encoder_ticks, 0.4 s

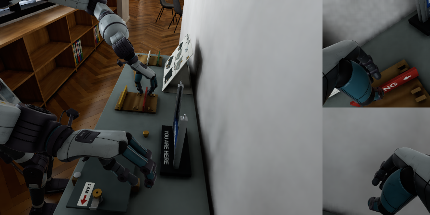R joints 15 105 -40 122 -24 -56 132, 579 -623 274, 59 -27 -76, 69 -32 65, 29, tips 21 33 153, 30 83 154, 6 83 155. L joints 85 39 -98 109 32 -62 76, 663 48 82, -1 0 -100, -98 20 1, 20, tips 22 -39 153, 30 -79 155, 6 -79 154. Torso joints 533. Base. Camera 554 -896 663, 17 79 -58, 98 -16 7
2217,3239,1588,3440,1772,1409,3554,29,21,33,153,30,83,154,6,83,155,3015,2497,927,3284,2409,1347,2908,20,22,-39,153,30,-79,155,6,-79,154,533,0,0,2048

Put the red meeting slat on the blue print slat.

2218,3240,1587,3441,1772,1408,3556,29,22,33,153,30,83,154,6,83,155,2993,2486,914,3252,2385,1375,2911,19,22,-38,153,30,-78,154,6,-78,154,533,0,0,2048
